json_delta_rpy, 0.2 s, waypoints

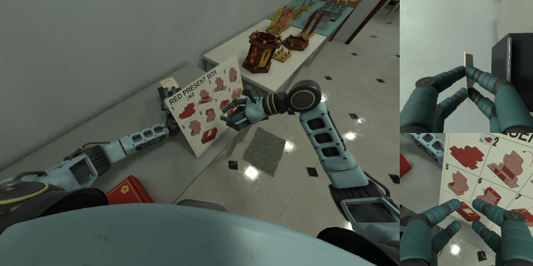R 438 -47 994, 14 72 -68, 99 -14 5, 16, tips 19 -16 131, 19 16 131, -19 16 131, -19 -16 131. L 642 235 914, 95 29 8, 7 5 -100, 0, tips 19 4 130, 19 -6 130, -19 -3 130, -19 8 132. Base. Head 8 58. Camera 122 10 1372, 52 7 -85, 14 -99 0

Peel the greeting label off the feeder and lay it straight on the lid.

{"right": {"position": {"x": -0.5, "y": -0.2, "z": 0.4}, "thumb": {"thumb_x": 0.0, "thumb_y": -0.2, "thumb_z": 0.1}, "index": {"index_x": 0.0, "index_y": 0.5, "index_z": 0.3}, "middle": {"middle_x": 0.0, "middle_y": -0.1, "middle_z": 0.2}, "ring": {"ring_x": 0.0, "ring_y": -0.2, "ring_z": 0.4}}, "left": {"position": {"x": -0.6, "y": -0.2, "z": -0.2}, "rotation": {"roll": 0.1, "pitch": 0.0, "yaw": 0.0}, "thumb": {"thumb_x": -0.2, "thumb_y": -14.3, "thumb_z": -7.8}, "index": {"index_x": 0.0, "index_y": 20.6, "index_z": -11.8}, "middle": {"middle_x": 0.0, "middle_y": 17.1, "middle_z": -9.3}, "ring": {"ring_x": 0.0, "ring_y": -26.9, "ring_z": -17.0}}}
